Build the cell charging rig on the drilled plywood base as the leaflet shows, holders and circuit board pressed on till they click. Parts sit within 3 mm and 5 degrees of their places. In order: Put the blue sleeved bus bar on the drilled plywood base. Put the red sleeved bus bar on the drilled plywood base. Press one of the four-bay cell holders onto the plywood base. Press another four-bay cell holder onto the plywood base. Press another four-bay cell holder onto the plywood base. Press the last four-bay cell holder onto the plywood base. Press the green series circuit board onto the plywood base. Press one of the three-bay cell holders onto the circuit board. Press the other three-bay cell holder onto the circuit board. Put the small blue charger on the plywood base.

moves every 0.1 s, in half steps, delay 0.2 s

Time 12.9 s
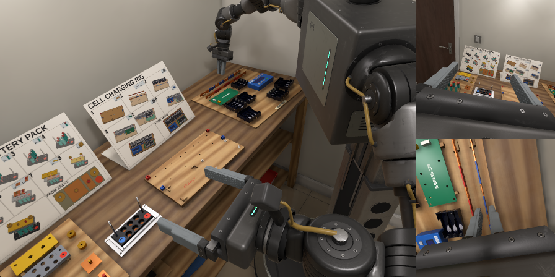C539 R495673600485597483425500566015e546574573 L484583319414507551551505586110e577629282

R495540490
R496534494
R496528496
R496522496
hold
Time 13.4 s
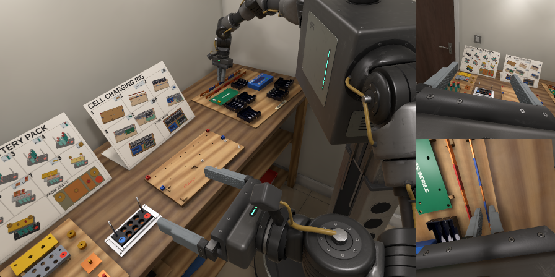C539 R494683598485597483426500567015e543579572 L484583319414507551551505586110e577629282

R500504498
R500500500
hold
hold
R500500500500500500484
hold
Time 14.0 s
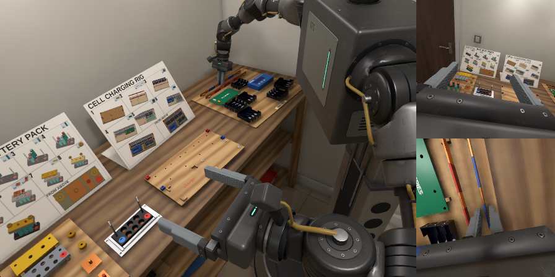C539 R494686598485597483426500567015e542581571 L484583319414507551551505586110e577629282

hold
hold
R500490500
R500476500
R502458496
